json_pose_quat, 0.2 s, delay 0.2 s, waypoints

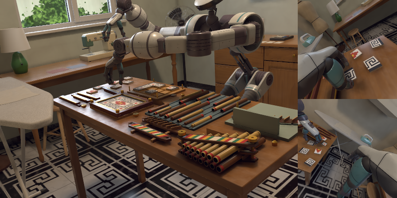R 583 -551 1063, 0 0 -100, 100 0 0, 119, tips 21 -14 152, 30 130 154, 6 130 155. L 789 -220 842, 1 0 -100, -31 95 0, 57, tips 21 -19 153, 30 -97 155, 5 -97 155. Base. Camera 1542 1336 1265, -50 -81 -31, -83 56 -10
{"right": {"position": [0.583, -0.551, 1.063], "rotation": [0.000, 0.707, 0.707, 0.000], "gripper": 0.119, "thumb": [0.021, -0.014, 0.152], "index": [0.030, 0.130, 0.154], "middle": [0.006, 0.130, 0.155]}, "left": {"position": [0.789, -0.220, 0.842], "rotation": [0.003, -0.157, 0.988, 0.000], "gripper": 0.057, "thumb": [0.021, -0.019, 0.153], "index": [0.030, -0.097, 0.155], "middle": [0.005, -0.097, 0.155]}, "base": [0.000, 0.000, 0.000]}

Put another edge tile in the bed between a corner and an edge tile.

{"left": {"position": [0.789, -0.220, 0.820], "rotation": [0.002, -0.157, 0.988, 0.001], "gripper": 0.058}}
